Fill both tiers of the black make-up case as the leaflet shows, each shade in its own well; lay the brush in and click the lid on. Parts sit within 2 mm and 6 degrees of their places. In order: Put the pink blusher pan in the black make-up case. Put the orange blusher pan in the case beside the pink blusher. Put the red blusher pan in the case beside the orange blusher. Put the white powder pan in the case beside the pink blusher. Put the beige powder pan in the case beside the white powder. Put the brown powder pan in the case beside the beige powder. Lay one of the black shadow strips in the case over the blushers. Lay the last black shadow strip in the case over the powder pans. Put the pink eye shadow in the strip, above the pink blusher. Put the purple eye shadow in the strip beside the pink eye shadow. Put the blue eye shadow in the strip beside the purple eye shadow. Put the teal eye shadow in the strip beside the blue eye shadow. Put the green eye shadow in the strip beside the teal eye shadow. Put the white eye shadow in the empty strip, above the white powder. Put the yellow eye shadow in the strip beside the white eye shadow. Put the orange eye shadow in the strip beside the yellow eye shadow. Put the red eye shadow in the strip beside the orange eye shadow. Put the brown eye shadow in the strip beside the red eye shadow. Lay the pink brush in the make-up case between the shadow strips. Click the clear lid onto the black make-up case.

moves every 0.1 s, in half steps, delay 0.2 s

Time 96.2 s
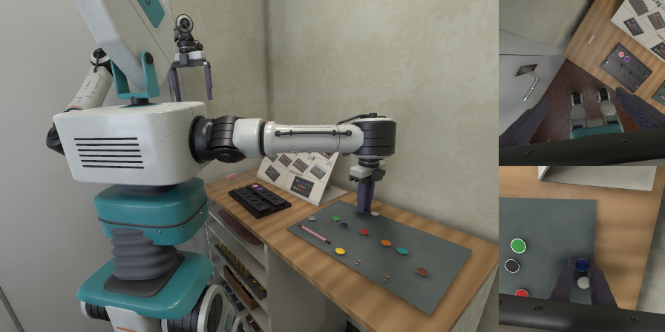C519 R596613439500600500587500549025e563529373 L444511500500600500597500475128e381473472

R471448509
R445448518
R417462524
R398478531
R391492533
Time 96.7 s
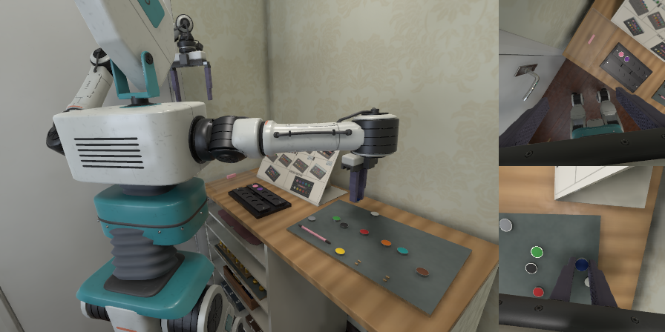C519 R590603441500600501587500549025e563527371 L444511499500600500597500475128e381473472

R389498535
R390502537
R391502541
R392500547e507530562
R395500552e503526578
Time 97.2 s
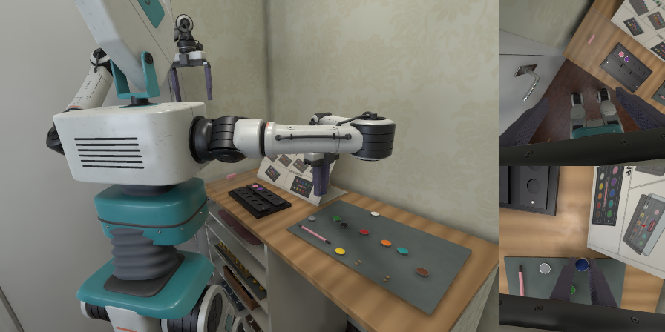C519 R557600452500600500587500549025e564530375 L444511499500600500597500475128e381473472

R399500558e497532587
R402502561
R405502565
R409502567
R417506564
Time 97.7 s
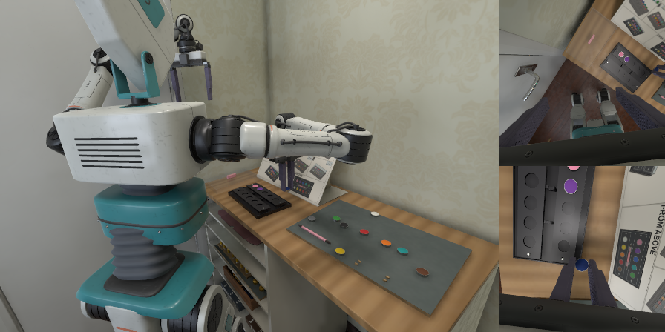C519 R529600467500600500587500549025e563539398 L444511499500600500597500475128e381473472

R427512555
R451518537
R476520518
R493516506
R498506500
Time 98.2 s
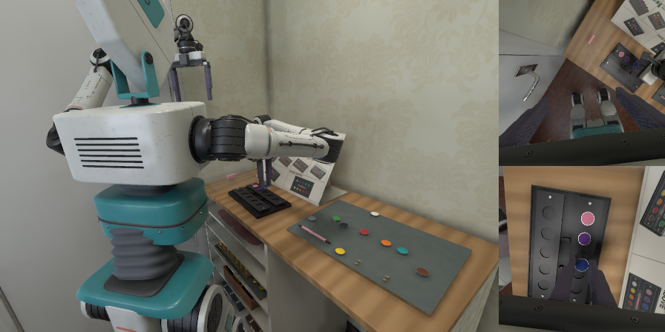C519 R510603482500600500587500549025e555546421 L444511500500600500597500475128e381473472

R500500500
hold
R500502500
R500510500
R500518500
R500518502
